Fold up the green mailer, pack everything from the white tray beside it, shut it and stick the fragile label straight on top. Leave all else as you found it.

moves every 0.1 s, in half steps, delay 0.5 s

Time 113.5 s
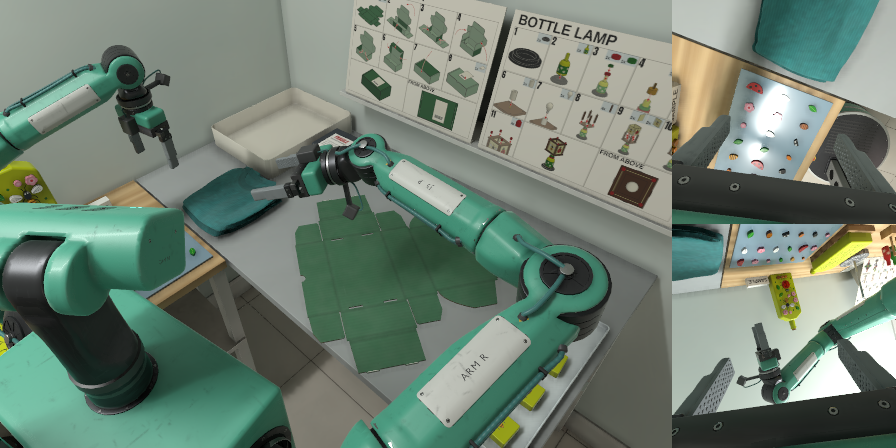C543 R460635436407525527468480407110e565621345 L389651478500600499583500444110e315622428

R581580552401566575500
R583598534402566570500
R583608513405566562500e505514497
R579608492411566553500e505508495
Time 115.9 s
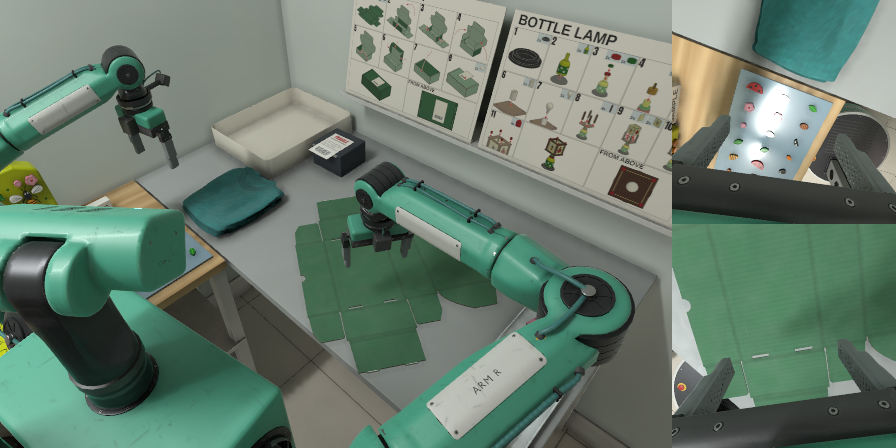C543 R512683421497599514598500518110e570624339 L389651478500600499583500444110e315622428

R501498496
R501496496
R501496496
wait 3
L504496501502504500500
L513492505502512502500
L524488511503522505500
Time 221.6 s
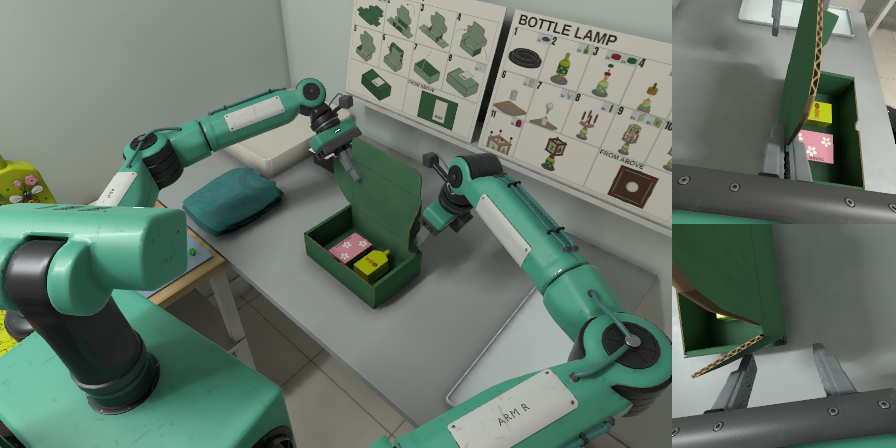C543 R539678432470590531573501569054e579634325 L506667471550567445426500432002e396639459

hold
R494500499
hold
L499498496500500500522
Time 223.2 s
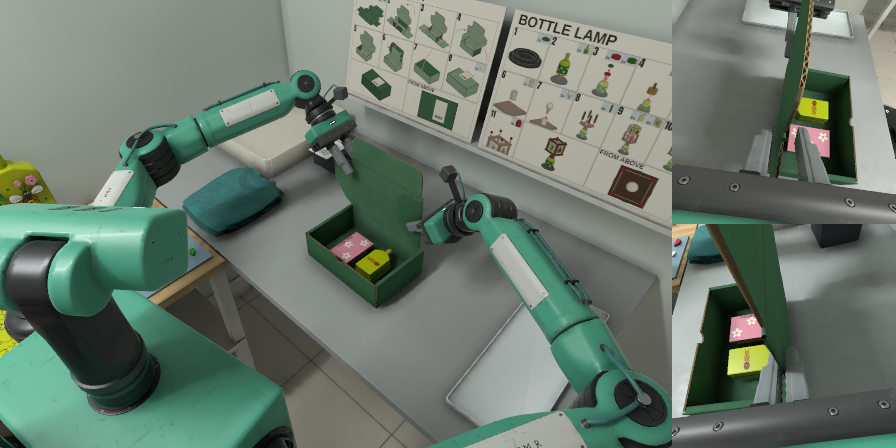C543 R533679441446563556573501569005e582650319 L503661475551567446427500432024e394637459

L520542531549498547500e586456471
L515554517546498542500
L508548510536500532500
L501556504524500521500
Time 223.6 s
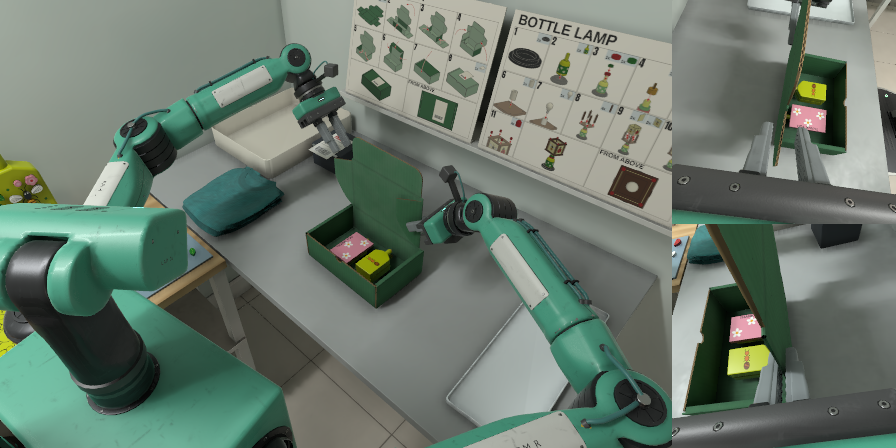C543 R533679441446563556573501569005e582650319 L496653484544577453427500432024e396628457

L496584501
L486584491504500503516e481532514
L476548479
L475508464497500495530
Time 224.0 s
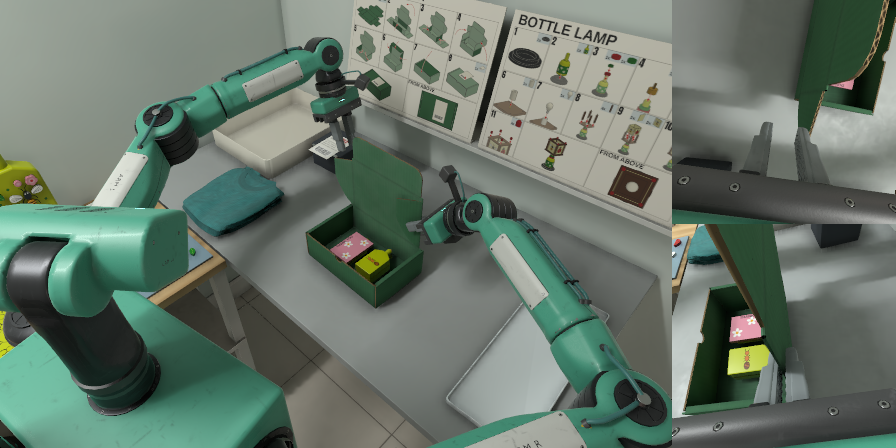C543 R533679441446563556573501569005e582650319 L500660492517597482427500431024e412619452

L485498454491500492500
L499500447478500479504
L515502440459502463500e452546517
L520504441449500453495
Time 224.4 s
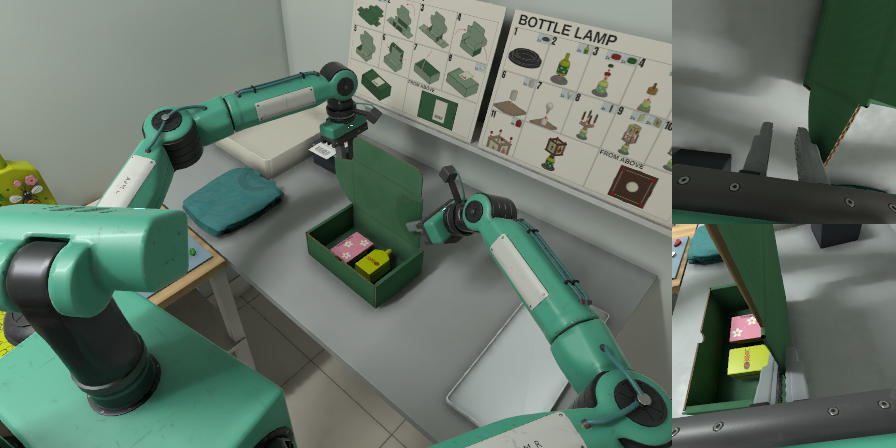C543 R533679441446563556573501569005e582650319 L499675492507599493427500431025e412623453

L525502446451500453500
L527502459455500460490
L532500472464500466500
L530500484473500474484
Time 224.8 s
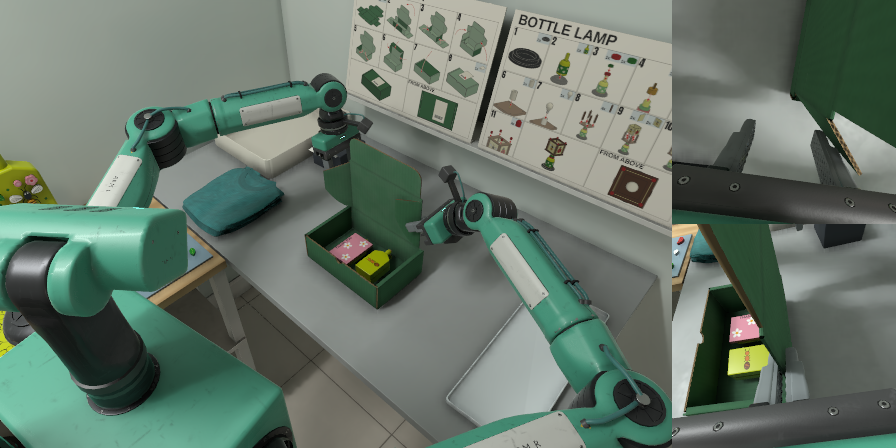C543 R532679440445563555572501570005e582651319 L496676483514598486427501431059e402624456

L522498490480500479500e514536501
L513498495486500487471e510518500
L506500493e506506499
R497496495500502500539 Le504504499
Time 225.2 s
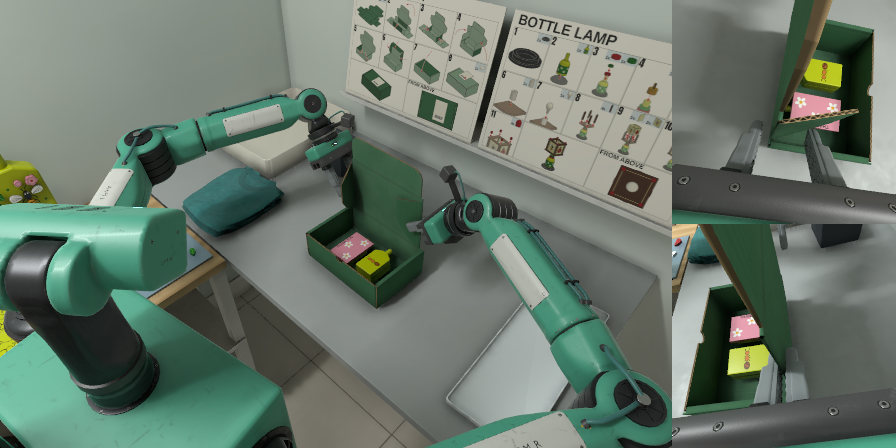C543 R533679440446563556573501569005e582651319 L501678473542579455427500431044e393638459

R494494489
R508480469
R538460443e515486446 L498500498
R566440436499502496500e516470440
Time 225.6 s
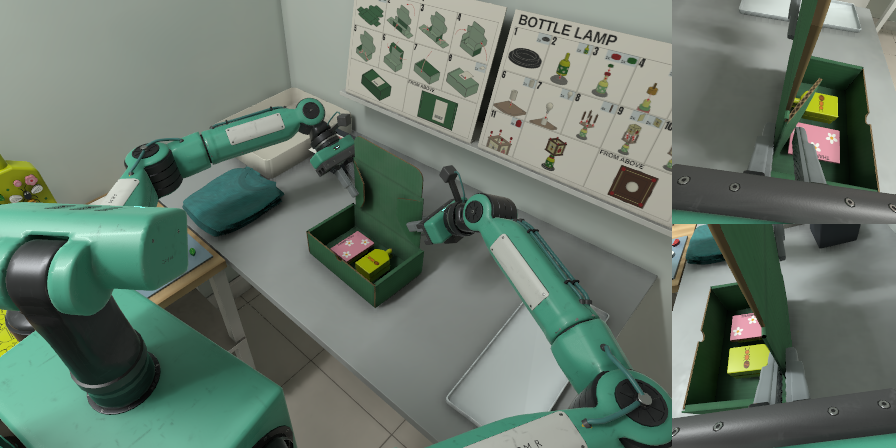C543 R533679441446563556572500569005e582650319 L506678471553563444427500431008e394646459

R575428452494502489500
R575422483487504475480
R571414511478506459500
R546416536474508448500
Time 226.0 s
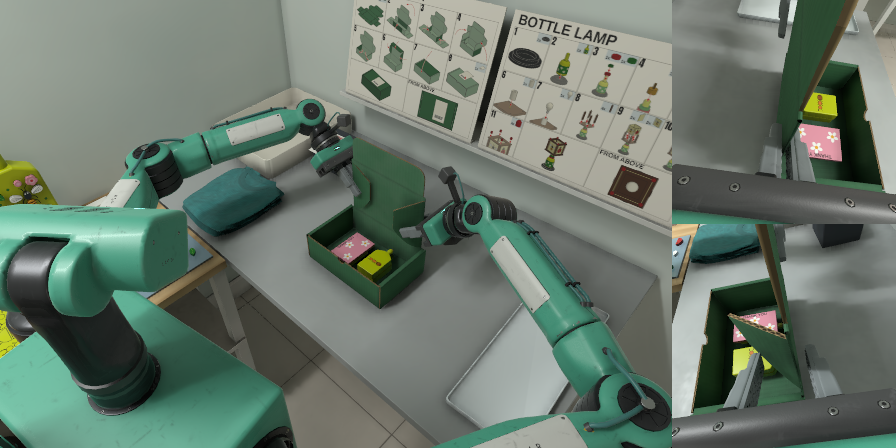C543 R533677438446563556573500569044e583650316 L506678470553563443427500432005e394646459

R505422556473510443500e445382609
R469436571471512443500
R447448577471512443500
R435466576475512444500
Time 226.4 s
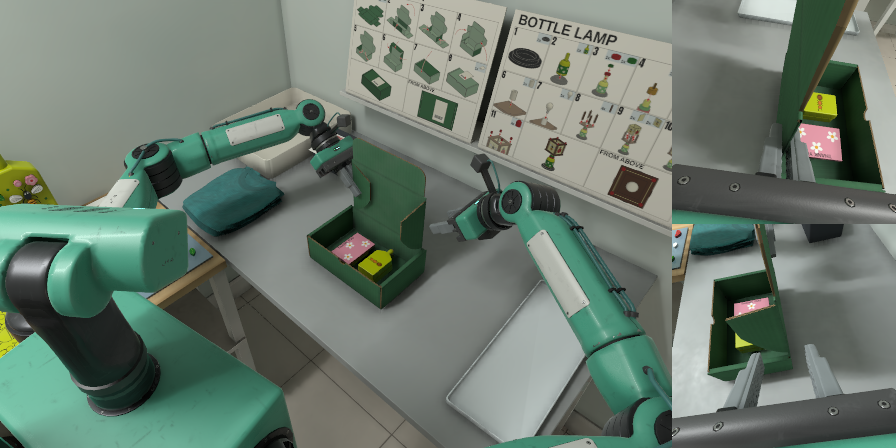C543 R548664428453569555574497567043e585641308 L506678470553563443427500432005e393646459

R427482575476510446500e375434629
R429494565482508459500e385458609
R438500553e416486579
R461502531
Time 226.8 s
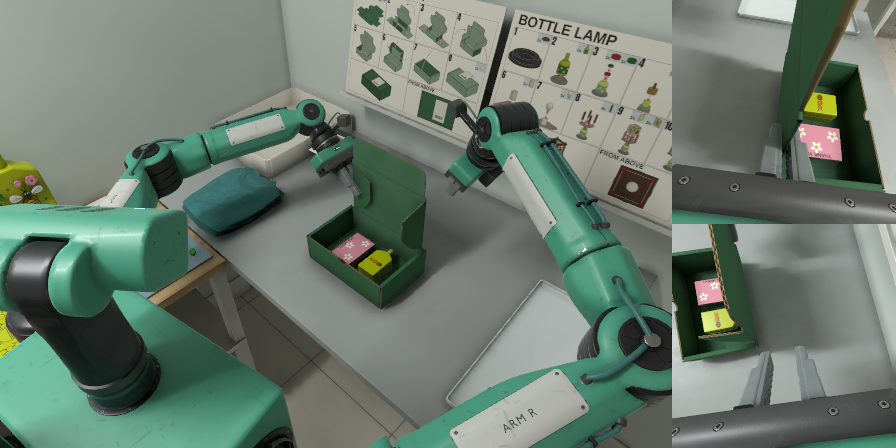C543 R552648439487590541574482565024e575619327 L506678470553563443427500432005e394646459

R483502511500500498500
R496500501
hold
hold
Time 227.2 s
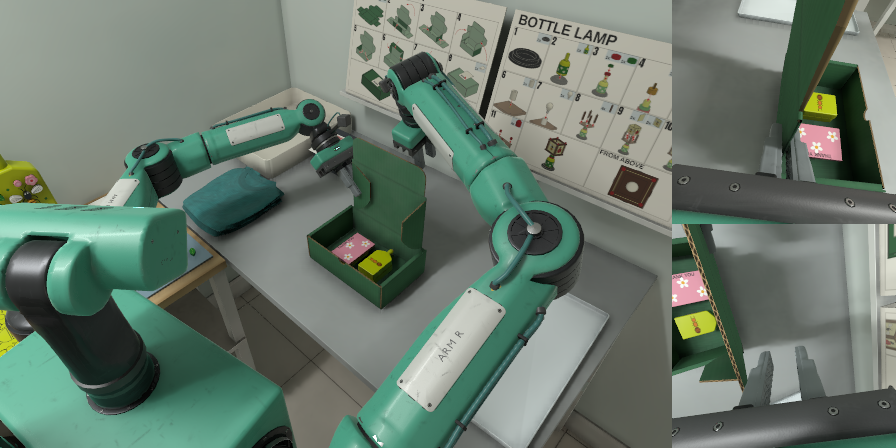C543 R538644454522595524569468564024e552605352 L506678470553563443427500432005e394646459

R484494480500498500516
R470492465500496502532
R468496465497496504500
R475508472494498507511
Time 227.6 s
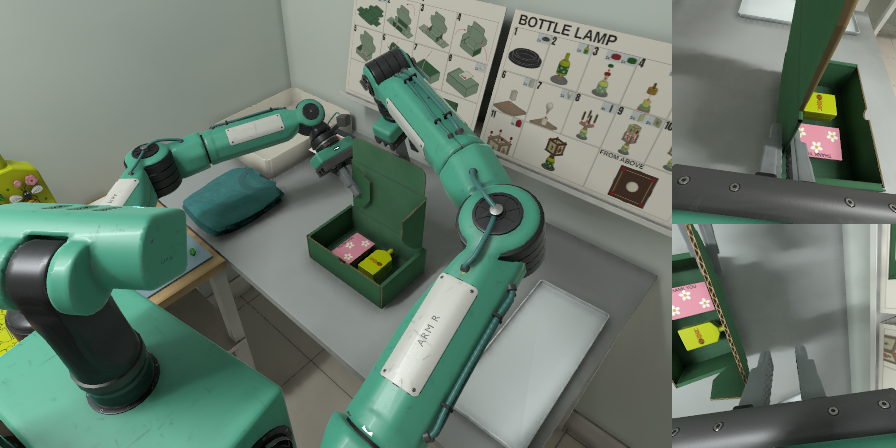C543 R533645459525594523569466564024e546605357 L506678470553563443427500432005e393646459

R480522478490498510500
R482536480487500514500e504522509
R484550480485500515500e503528513
R483562482482500517494e505536515
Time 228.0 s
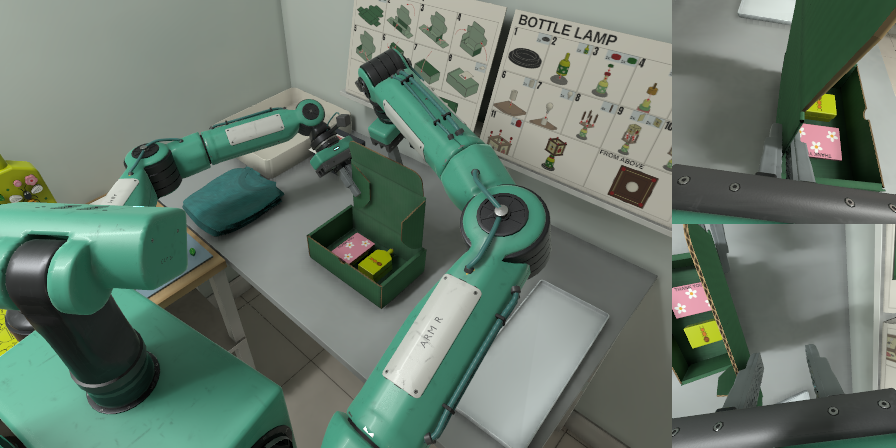C543 R530644456524594524568466565055e548604355 L506678470553563443427501432005e393646459

R483566482482498517500e507540516
R483558482485498513488
R487538483490500508500
R490520488 L500498498500496502538
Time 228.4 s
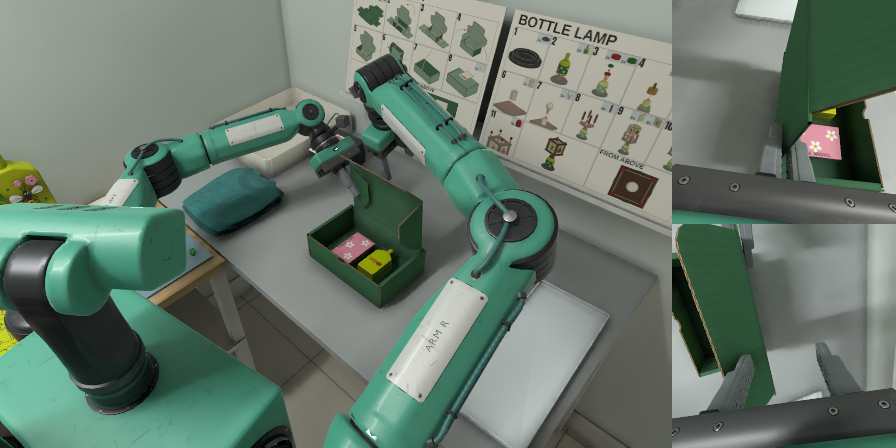C543 R526647451518597518569474567066e550605355 L506678470553563443426502433006e393646459

L493496496
L480488498
L459472522503498505500
L445464550507498507500
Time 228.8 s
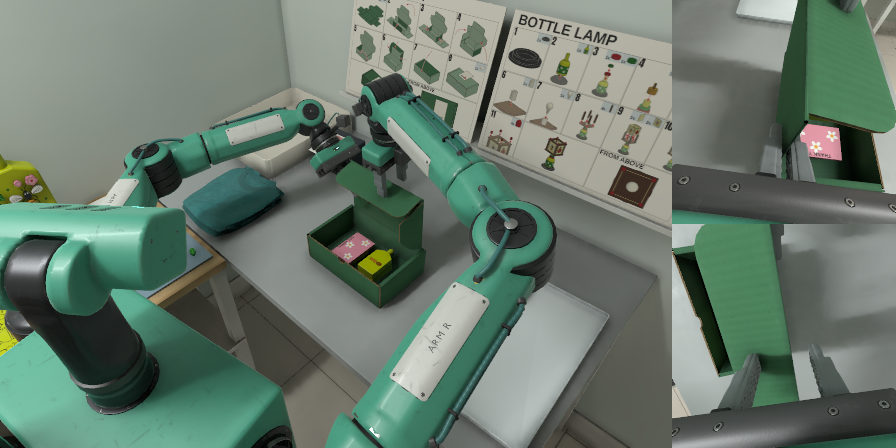C543 R522658448507599508571490570051e551612357 L506678470553563443426501433005e394646459

L463478570507498507500
R499504496502500498497 L495506573509498508460
R485514483505500495500 L532544541508500510460e573502493
R468524467510500492500 L551572502508500510465e563514491
